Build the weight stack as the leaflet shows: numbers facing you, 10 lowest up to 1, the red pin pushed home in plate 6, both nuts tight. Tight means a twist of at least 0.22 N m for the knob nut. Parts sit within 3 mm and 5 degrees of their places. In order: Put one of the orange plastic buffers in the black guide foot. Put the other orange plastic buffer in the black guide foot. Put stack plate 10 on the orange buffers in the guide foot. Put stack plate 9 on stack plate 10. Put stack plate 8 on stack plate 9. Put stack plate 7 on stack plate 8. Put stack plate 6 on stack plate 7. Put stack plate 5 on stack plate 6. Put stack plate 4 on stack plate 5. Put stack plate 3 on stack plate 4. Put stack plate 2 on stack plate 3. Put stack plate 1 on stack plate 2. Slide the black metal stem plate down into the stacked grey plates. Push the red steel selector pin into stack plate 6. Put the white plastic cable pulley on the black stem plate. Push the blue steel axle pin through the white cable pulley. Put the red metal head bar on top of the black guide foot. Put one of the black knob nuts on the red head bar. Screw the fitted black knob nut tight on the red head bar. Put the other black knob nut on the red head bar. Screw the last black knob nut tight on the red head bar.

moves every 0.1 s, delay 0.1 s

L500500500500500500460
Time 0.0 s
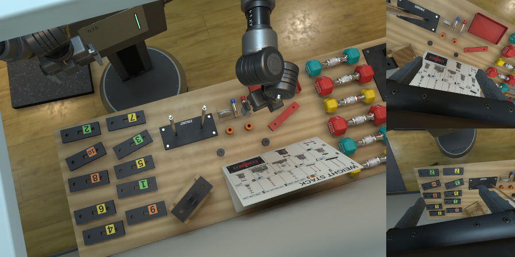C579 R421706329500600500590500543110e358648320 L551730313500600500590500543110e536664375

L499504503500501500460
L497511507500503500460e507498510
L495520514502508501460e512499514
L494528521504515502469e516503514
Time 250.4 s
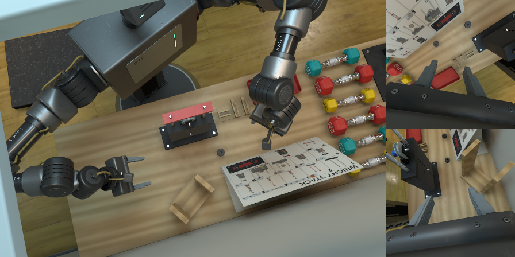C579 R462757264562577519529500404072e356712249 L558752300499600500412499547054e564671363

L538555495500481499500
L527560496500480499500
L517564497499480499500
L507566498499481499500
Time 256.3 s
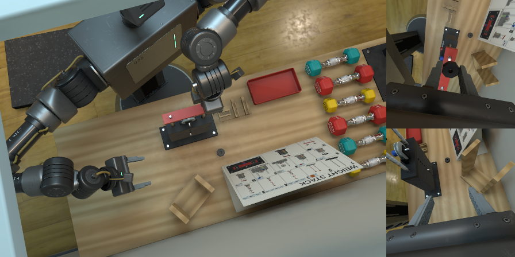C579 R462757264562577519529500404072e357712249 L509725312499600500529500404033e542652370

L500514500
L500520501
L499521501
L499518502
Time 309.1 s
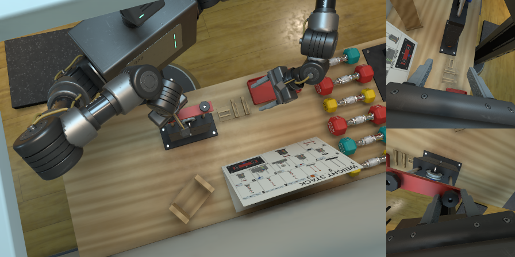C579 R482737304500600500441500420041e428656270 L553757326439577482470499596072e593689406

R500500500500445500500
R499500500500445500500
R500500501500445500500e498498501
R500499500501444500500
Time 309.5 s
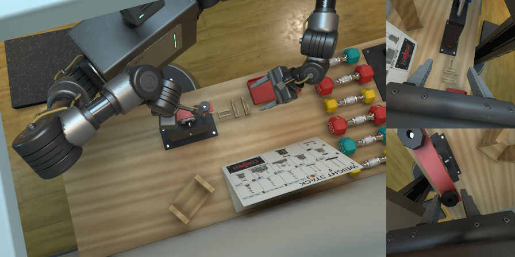C579 R482737304500600500515500401041e427655270 L553757326439577482470499596072e593689406

R500499500500445500500
R500500500500445500500e498499501
R500500500500445500500
R500500500500445500500
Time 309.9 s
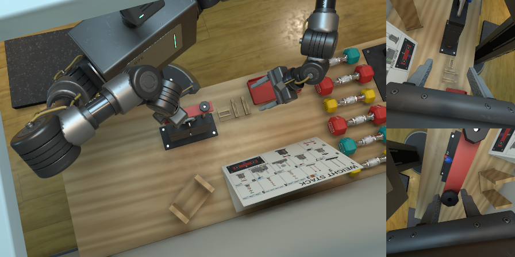C579 R482737305500600500581500441041e427655271 L553757326439577482470499596072e593689406

R499500500500445500500e499498502
R499500500500445500500
R500500500500445500500
R500500500500445500500e499498503
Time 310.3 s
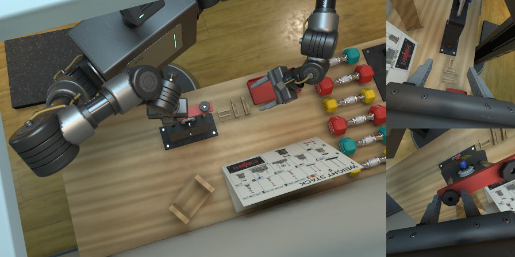C579 R482737305500600500599500515041e426654272 L553757326439577482470499596072e593689406

R500500500500448501500
R500500500500467501500
R500500500500487500500
hold
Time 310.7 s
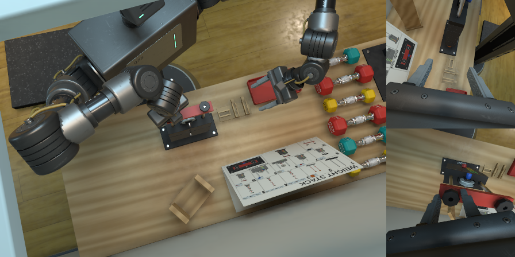C579 R482737305499600500574500567041e426654272 L553757326439577482470499596072e593689406

R499500500500500500460
hold
hold
hold
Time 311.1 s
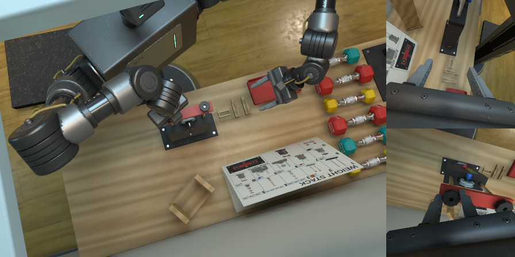C579 R482737305500600500573500568033e426654272 L553757326439577482470499596072e593689406

hold
hold
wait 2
R499499499500522500500
R499500499500544500500e500500500
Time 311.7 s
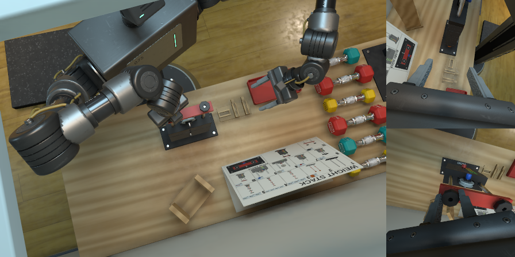C579 R482737305500600500575500566033e426654272 L553757326439577482470499596072e593689406

R500500499500554500500
R500500499500555500500
R500500499500556500500
R500500499500555500500e499500500
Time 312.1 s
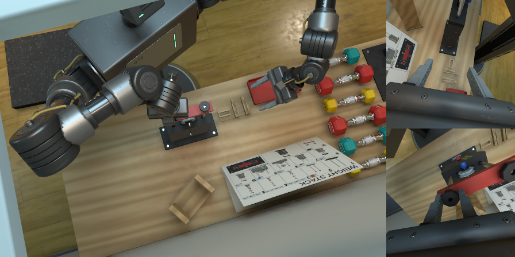C579 R482737305500600501600500497033e427654271 L553757326439577482470499596072e593689406

R500500499500556500500
R500500499500555500500
R500500499500555500500
R500500499499556500500e501500501
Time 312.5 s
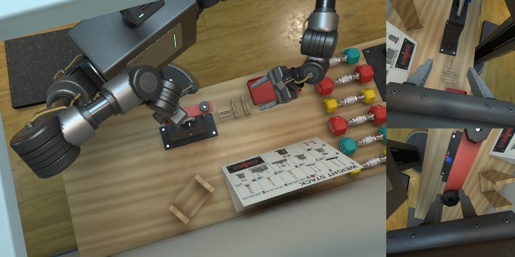C579 R482737305500600501568500427033e427655271 L553757326439577482470499596072e593689406

R501500499499555500500
R501500499500556500500
R501500499500555500500e501499500
R501500499499555500500
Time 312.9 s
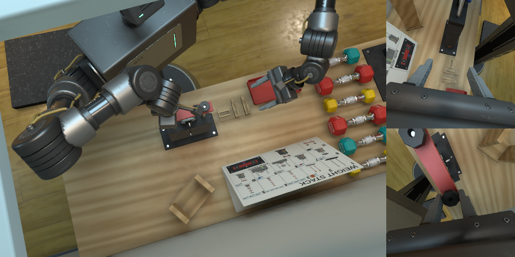C579 R482737305500600500496500400033e427656270 L553757326439577482470499596072e593689406

R501500498499555500500
R501500498500556500500
R501500498499556500500e500500501
R501500498499556500500
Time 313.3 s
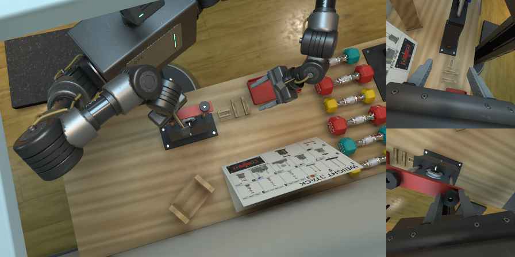C579 R482737305500600500427500432033e428656269 L553757326439577482471499596072e593689406

R500500498499555500500
R500500498500556500500e501500500
R500500498500556500500
R500500498499556500500
